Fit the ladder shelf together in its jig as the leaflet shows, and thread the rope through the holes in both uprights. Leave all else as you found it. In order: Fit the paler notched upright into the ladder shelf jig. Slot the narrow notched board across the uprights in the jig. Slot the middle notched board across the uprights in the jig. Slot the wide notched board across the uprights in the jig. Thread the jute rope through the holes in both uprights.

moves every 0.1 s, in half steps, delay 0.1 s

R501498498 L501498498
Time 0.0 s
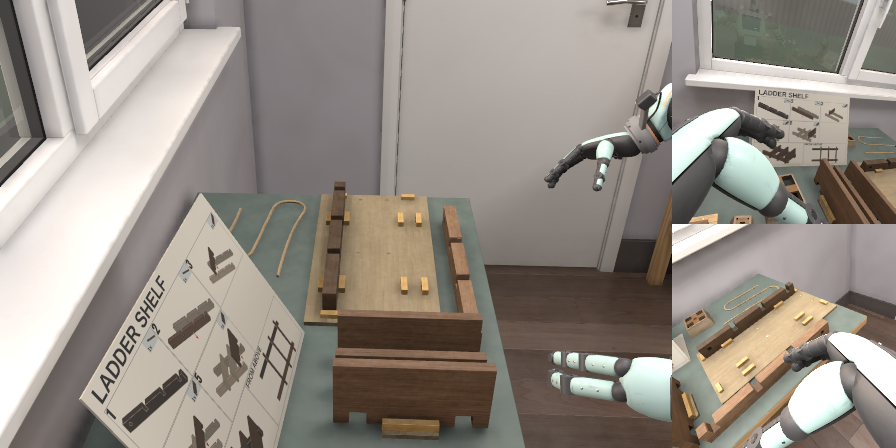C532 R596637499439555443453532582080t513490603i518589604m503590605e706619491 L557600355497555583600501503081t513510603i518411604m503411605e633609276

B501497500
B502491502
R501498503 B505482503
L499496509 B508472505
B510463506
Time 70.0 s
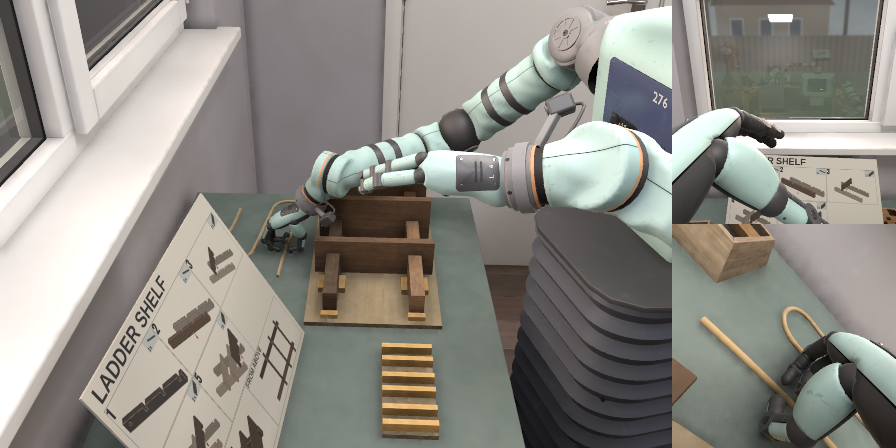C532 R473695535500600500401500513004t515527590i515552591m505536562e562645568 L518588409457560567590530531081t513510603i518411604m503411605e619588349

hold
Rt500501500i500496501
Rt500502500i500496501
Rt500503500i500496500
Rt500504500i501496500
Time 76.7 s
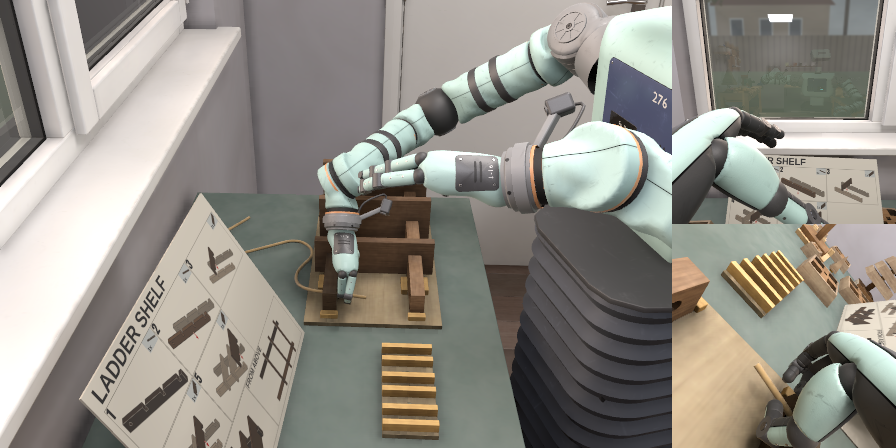C532 R504686488500600500495500400012t514522591i514557591m505536562e549633566 L518588409457560567590530531081t513510603i518411604m503411605e619588349

L503496502
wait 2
R503502499t500505500i500495500
R503506499
R502506501
R502502501i500495500
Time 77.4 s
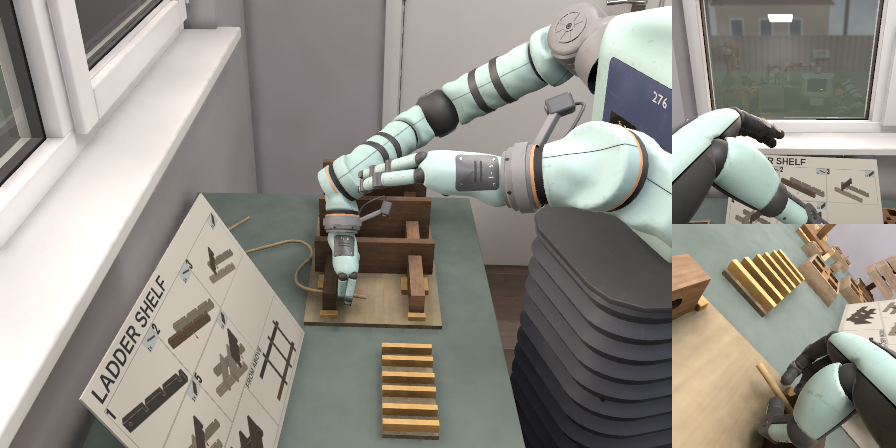C532 R504687487500600500495500400006t514526591i515552592m505536562e549634566 L518588409457560567590530531081t513510603i518411604m503411605e619588349

Ri500495500
R502498501t500502500
Rt500502500i500495500
Rt500503500i500495500
Rt500504500i501495500
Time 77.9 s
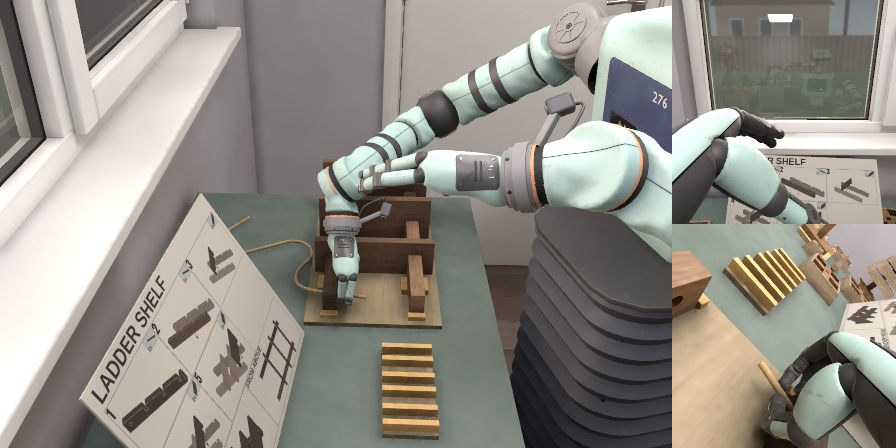C532 R504687487500600500495500400000t514528591i515546592m505536562e549634565 L518588409457560567590530531081t513510603i518411604m503411605e619588349

Rt500505500i501495499
Ri501494498
Rt500501499i500497498
R502496501t501504497i501495497
Rt501508495i501493495m500500498
R509496501t501511495i502491494m500500497
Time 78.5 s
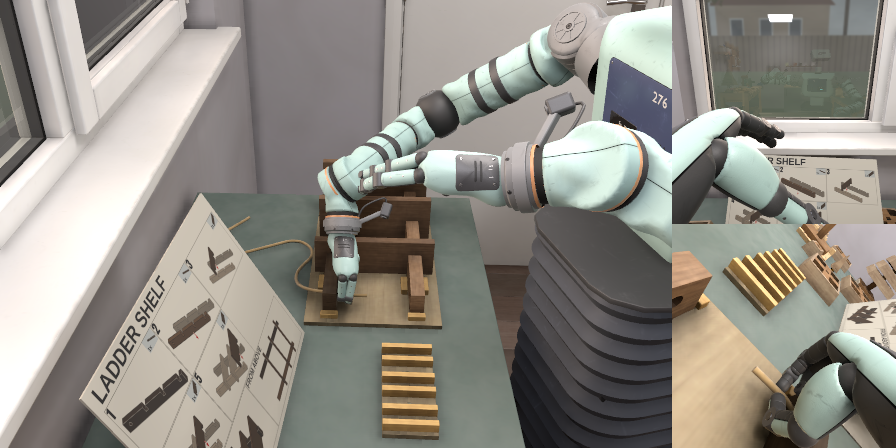C532 R504687487500600500495500400000t514529591i516544592m505536562e549634565 L518588409457560567590530531081t513510603i518411604m503411605e619588349

R520498502t501510495
R535498504m500500497
R546498504m500500497
R552498502
R549498503m500500497
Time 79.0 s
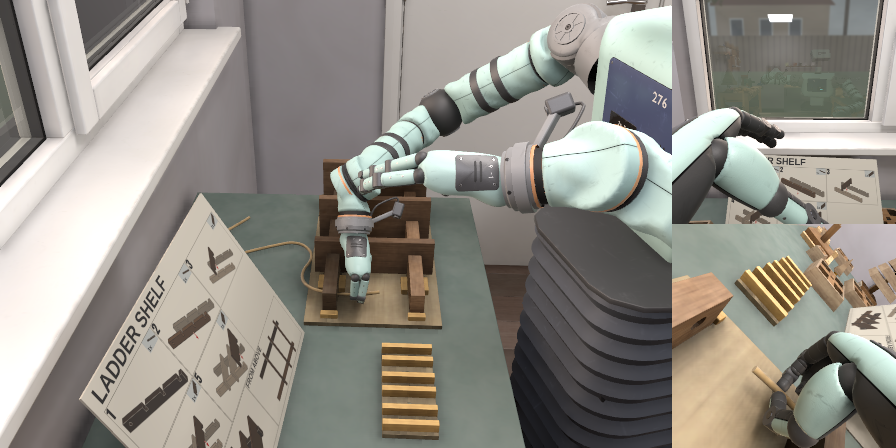C532 R512687488500600500495500400000t514530591i516544592m505536557e553635571 L518588409457560567590530531081t513510603i518411604m503411605e619588349

R537500503
R525498501m500500497
R513498501
Rm500501498
hold
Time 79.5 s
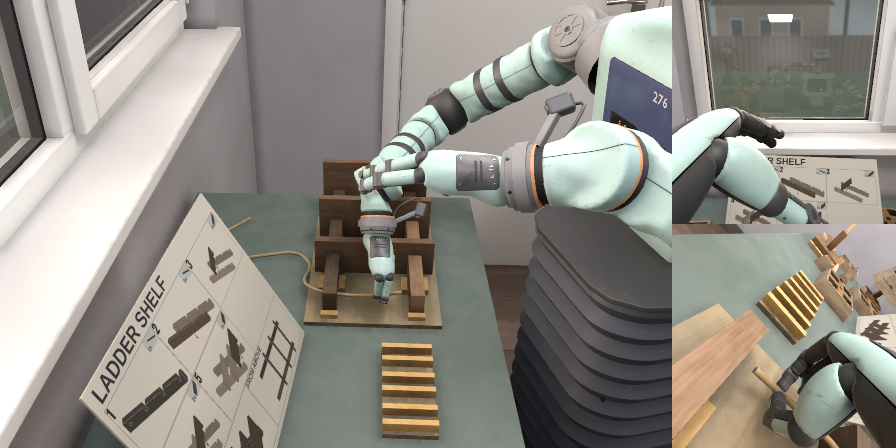C532 R519688488500600500495500400000t514530591i516544592m506536554e555636573 L518588409457560567590530531081t513510603i518411604m503411605e619588349

hold
R506498501
R513500501
R516500500
R518498501
R520498502
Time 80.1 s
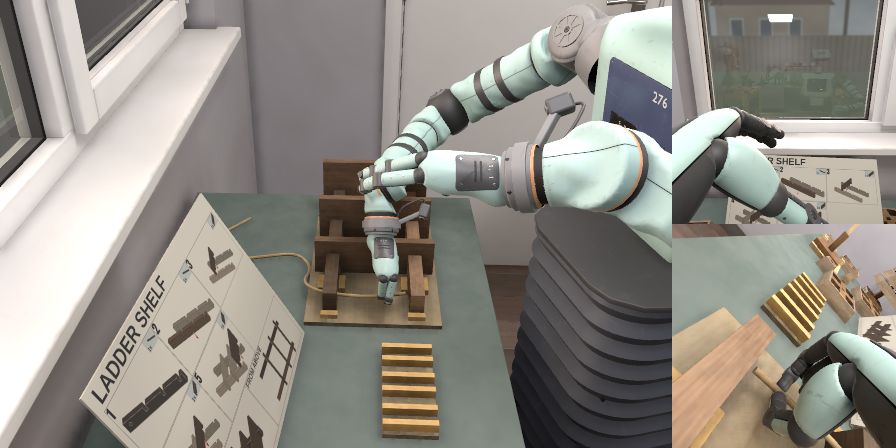C532 R521688488500600500495500400000t514530591i516544592m506537553e556636574 L518588409457560567590530531081t513510603i518411604m503411605e619588349

R520496502
R518494501
R518494501
R518496501
R515496502
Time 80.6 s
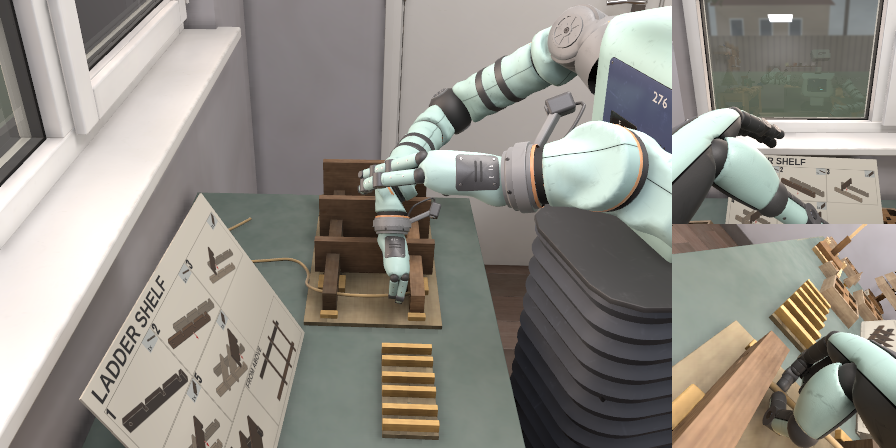C532 R526688488500600500495500400000t514530591i516544592m506537553e558636575 L518588409457560567590530531081t513510603i518411604m503411605e619588349

R510496503
hold
hold
hold
Rt501508496i501493496
R500494500t500502498i500501498m500499504
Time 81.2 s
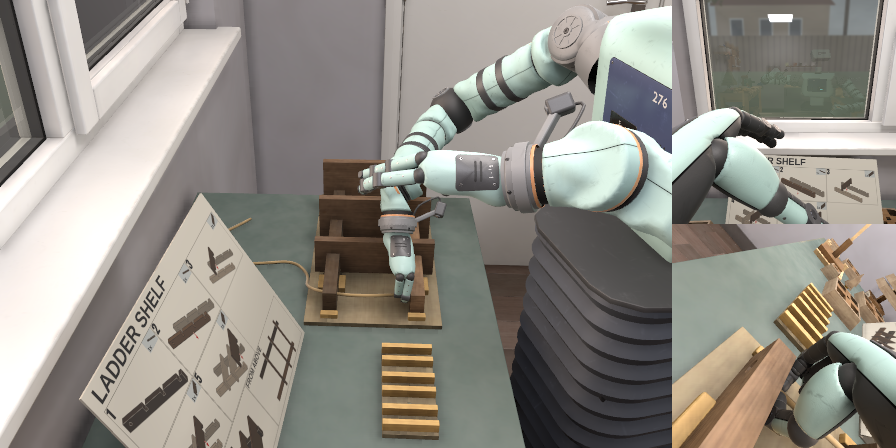C532 R528687488500600500495500400000t514530591i516544592m506537553e558637576 L518588409457560567590530531081t513510603i518411604m503411605e619588349

R496484500t500494500i499510499m500499507
R486478501t500492500i499512500m500499505
R457484503t500491500i498512500m500500503
R426492504t500495500i499506500m500500504
R413496503t500498500
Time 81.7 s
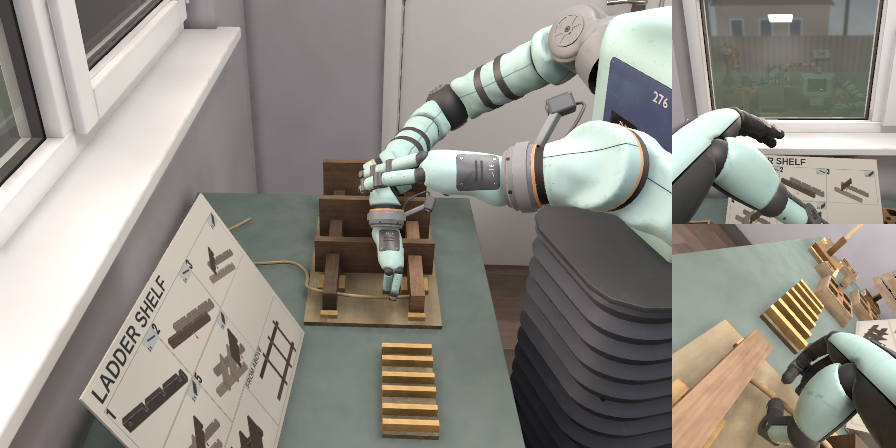C532 R520684488500600500495500400011t514522591i514556592m506536559e556634575 L518588409457560567590530531081t513510603i518411604m503411605e619588349

R416498502
R440504500i500499500
R468508500
R489504503
hold
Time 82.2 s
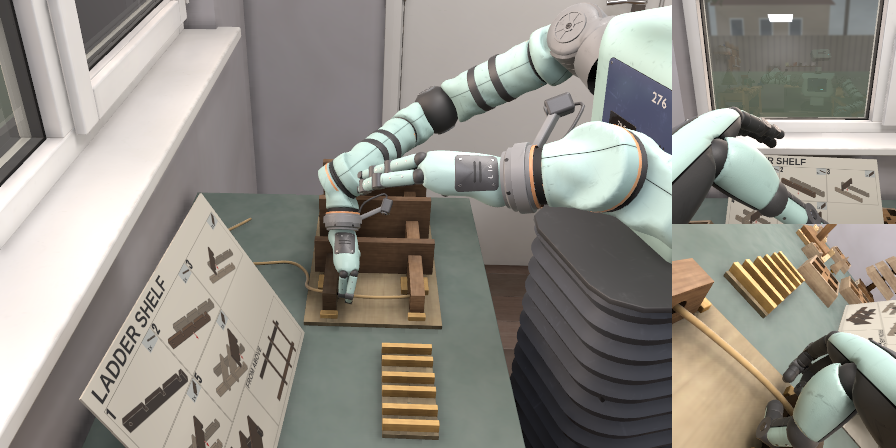C532 R504686488500600500495500400012t514522591i514557591m506536562e549632567 L518588409457560567590530531081t513510603i518411604m503411605e619588349

R502498501
hold
Rt500503500i500498500
R503502499t500505500i500495500
R501506498
R501504498i500495500
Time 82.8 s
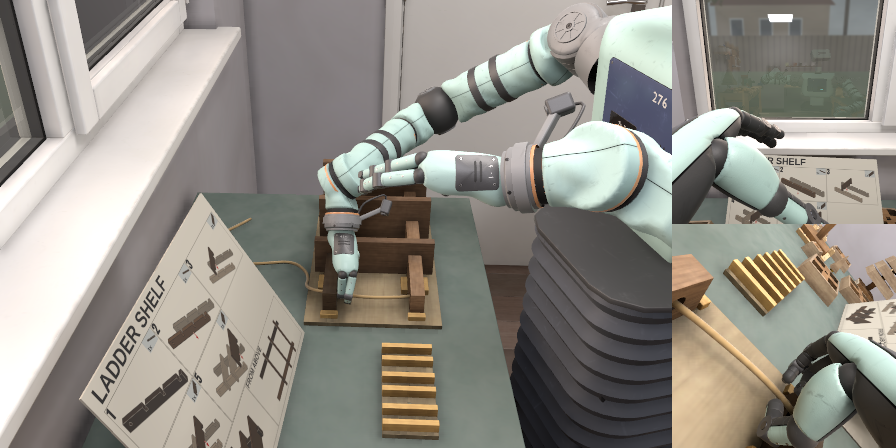C532 R504687488500600500495500400009t514523591i515555591m506536562e549633567 L518588409457560567590530531081t513510603i518411604m503411605e619588349

R503502499t500502500i500495500
R502500501i500495500
Rt500502500i500495500
Rt500502500i500495500
Rt500504500i500495500
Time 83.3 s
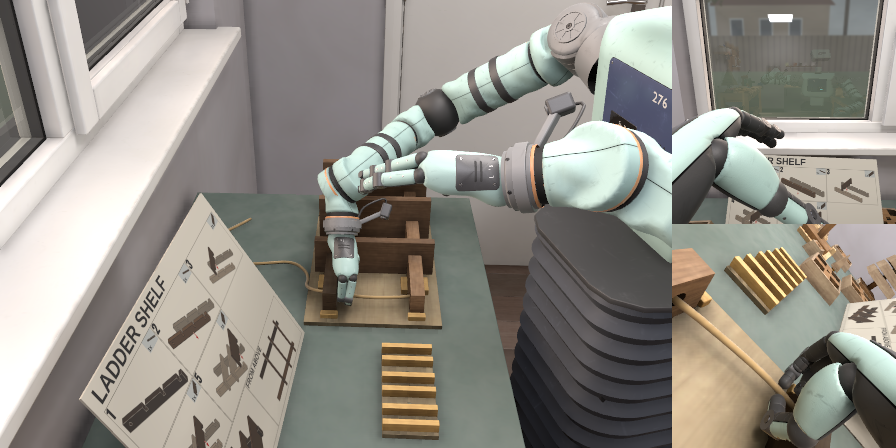C532 R504688488500600500495500400001t514528591i515547592m506536562e549633566 L518588409457560567590530531081t513510603i518411604m503411605e619588349

Rt500504500i501495500
Rt500505500i501495499
R502496501t500506499i501495498
Rt500503498i500497498
Rt501506496i501494496m500500499
R503496502t501509495i502491494m500500497
R510496503t501510495i502490494
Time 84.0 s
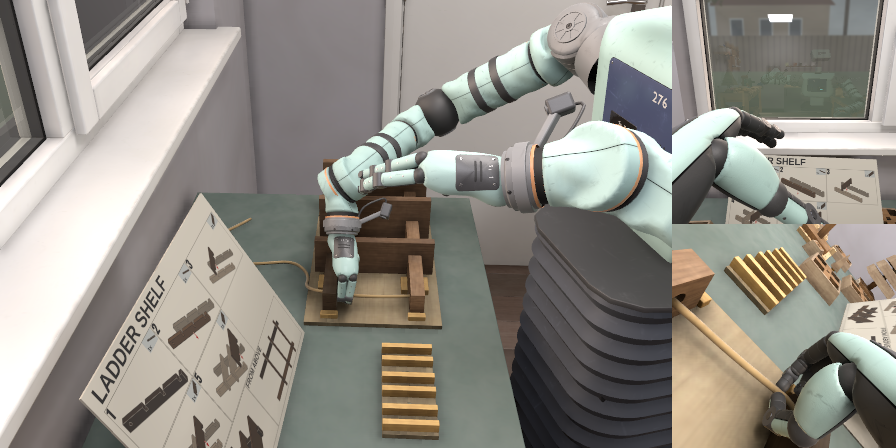C532 R504688488500600500495500400000t514530591i516544592m506536561e549633566 L518588409457560567590530531081t513510603i518411604m503411605e619588349

R519498504m500500497
R528498504m500500497
R532498504t501510495
R537496503m500500497
R542496503
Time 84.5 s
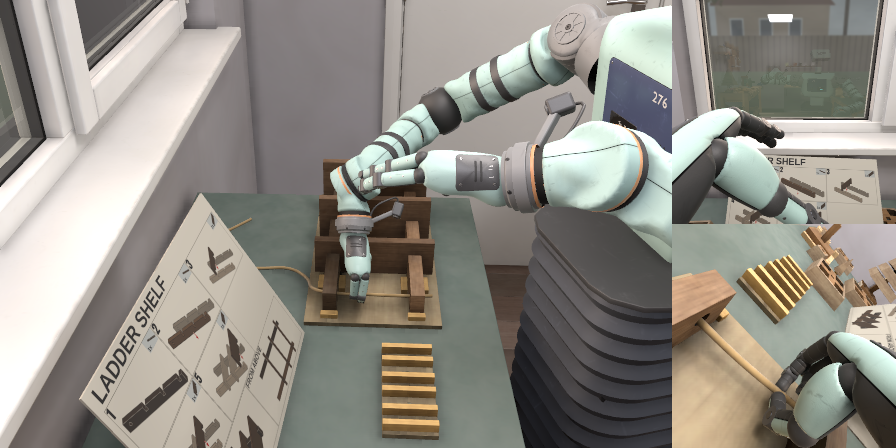C532 R510688488500600500495500400000t515530591i516544592m506536557e551634569 L518588409457560567590530531081t513510603i518411604m503411605e619588349

R546498501m500500497
R551498499
R551498499m500500498
R548498500m500501498
R538496499
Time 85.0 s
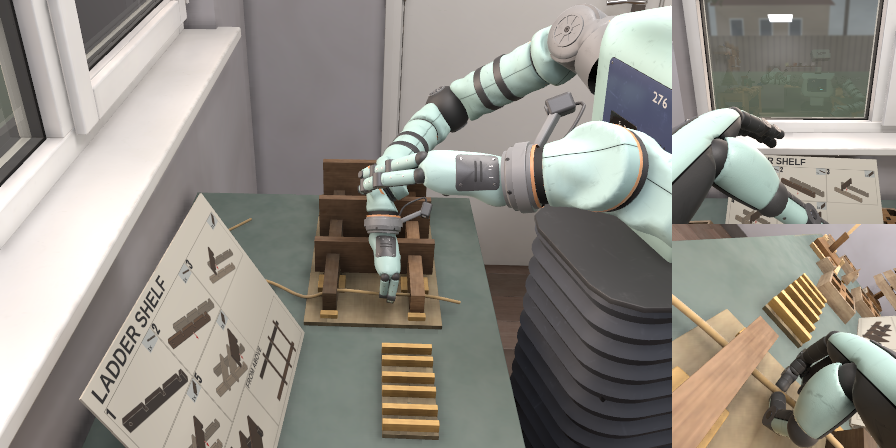C532 R523688488500600500495500400000t515530591i516544592m506536554e556635575 L518588409457560567590530531081t513510603i518411604m503411605e619588349

R528498500
hold
R504498500
hold
R502496501
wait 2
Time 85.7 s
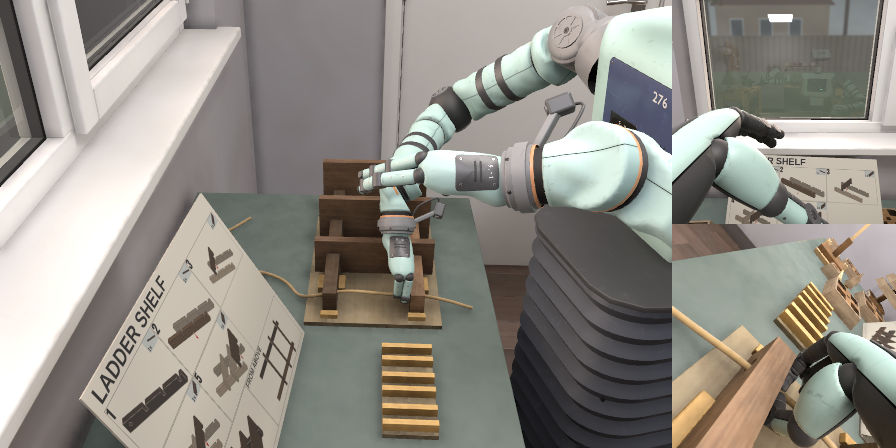C532 R527688488500600500495500400000t515530591i516544592m506537553e558636576 L518588409457560567590530531081t513510603i518411604m503411605e619588349

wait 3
Rt501509495i501492494
R502494501t500501501i500501501m500500502
R502482501t499487505i497519506m500500505
R502464501t498474506i496530506m500498507
R502442501499500502500t498475504i496530503m500499507e488482509
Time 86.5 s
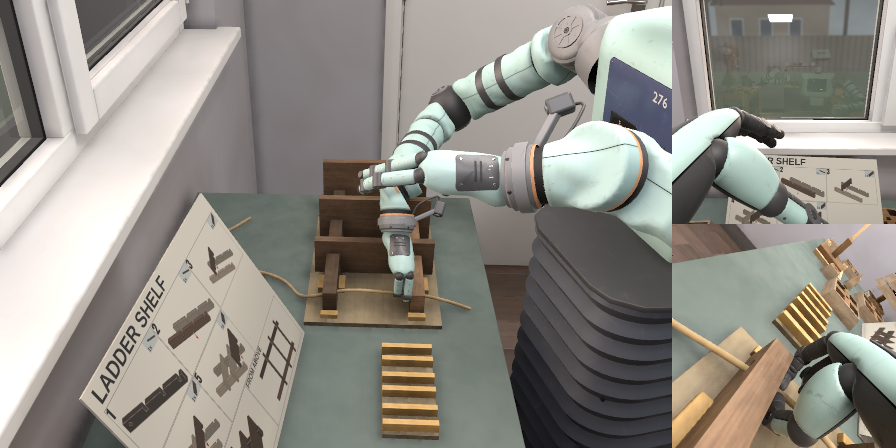C532 R527686488500600500495500400002t514528593i517547595m506537555e557635577 L518588409457560567590530531081t513510603i518411604m503411605e619588349

R501422503498502503500i498517500
R510408503495506509500m499501503
R520400505494508515500t500498500
R525402505494508519500
R523410504493508517500
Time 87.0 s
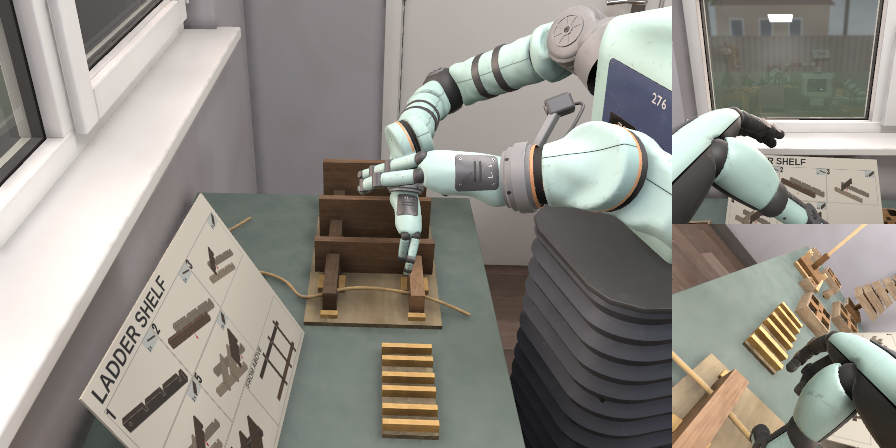C532 R529662488490599497490496401040t513503597i513575598m505537562e554625583 L518588409457560567590530531081t513510603i518411604m503411605e619588349

R519432504493506512500
R512456502496502507500
R506478501498500503500
hold
hold
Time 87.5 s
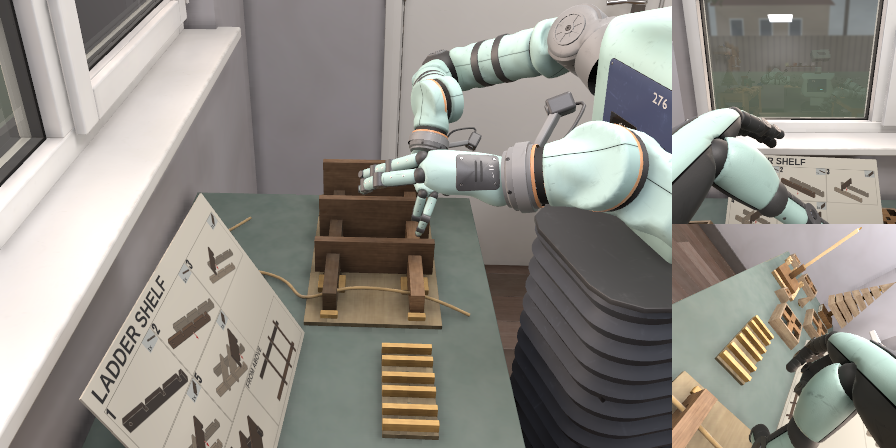C532 R532649489482598494487491401040t513503597i513575598m505537562e553620586 L518588409457560567590530531081t513510603i518411604m503411605e618588349

hold
hold
hold
hold
hold
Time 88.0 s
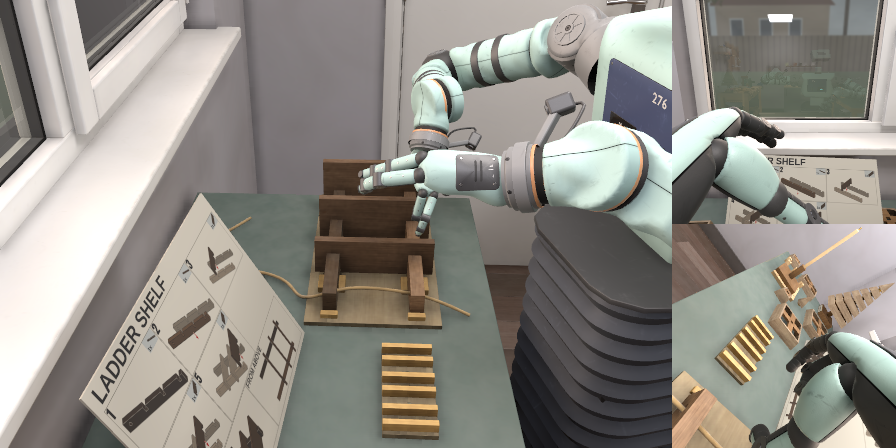C532 R532649489482598493487491401040t513503597i513575598m505537562e554620586 L518588409457560567590530531081t513510603i518411604m503411605e618588349

hold
hold
hold
hold
hold
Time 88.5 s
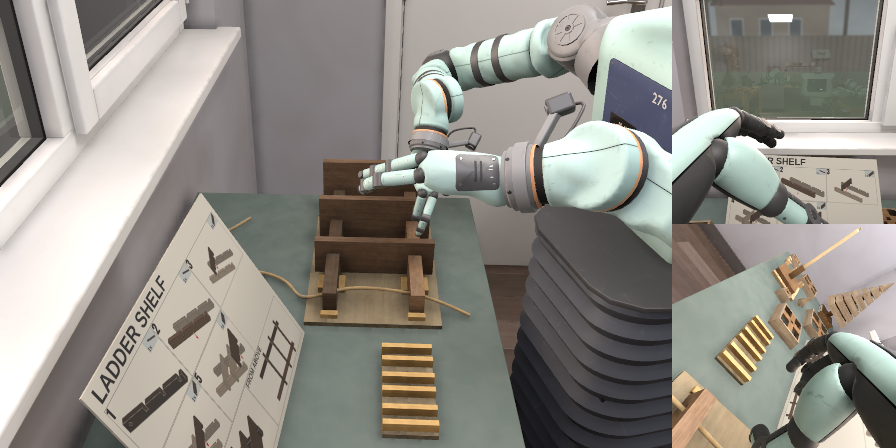C532 R532650489482598493487491401040t513503597i513575598m505537562e554620586 L518588409457560567590530531081t513510603i518411604m503411605e618588349

done
